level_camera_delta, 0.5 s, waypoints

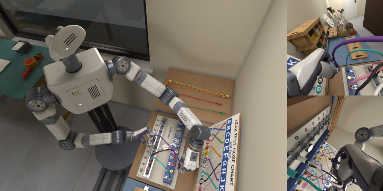R -17 1066 435, 83 28 -48, 50 0 87, 2, tips 18 34 106, 19 57 108, 7 45 62, -11 43 55, -22 42 50. L 105 1016 269, -38 92 -5, 7 8 99, 2, tips 17 -36 124, 16 -60 125, 7 -45 63, -10 -43 56, -22 -42 50. Base. Camera 1203, -7 81 58, 100 8 0

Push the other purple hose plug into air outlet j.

R501534502500520500498t501511495i503488493m500500500r500500500l500500500 L495526504500551501498t500488495i501512496m500500500r500500500l500500500 B500500500
